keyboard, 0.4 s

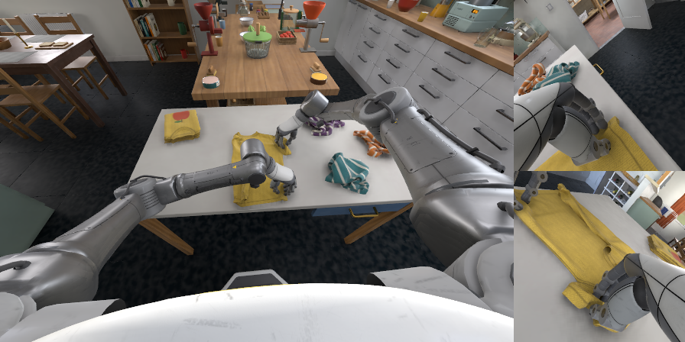R 138 597 609, 0 100 1, -97 0 -25, 1, tips 18 45 133, 25 61 134, 7 63 134, -12 59 131. L 98 596 346, 1 100 0, -100 1 1, 15, tips 16 -37 133, 25 -68 135, 6 -69 135, -11 -66 132. Base. Camera 1413, 0 80 60, 100 0 0

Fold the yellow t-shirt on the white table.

R> x1 L> a3 s1 x15 thumb 1 -8 -3 index -1 5 -2 middle 0 4 -1 ring 0 3 -1
